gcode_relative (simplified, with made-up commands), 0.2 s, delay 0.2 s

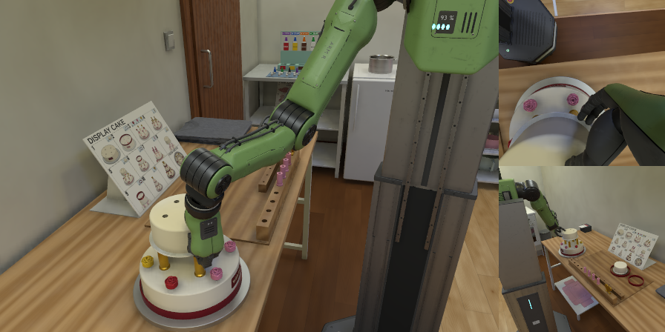R 450 -395 198, -40 -72 -57, 30 49 -82, 59, tips 14 9 125, 23 82 126, 6 84 126, -10 43 56. Base. Camera 958 19 676, -78 -44 -44, -48 88 -3

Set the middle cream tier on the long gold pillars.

G91 G1 X-1.9 Y3.2 Z3.2 A-1.0 B0.4 C0.0 S44.3
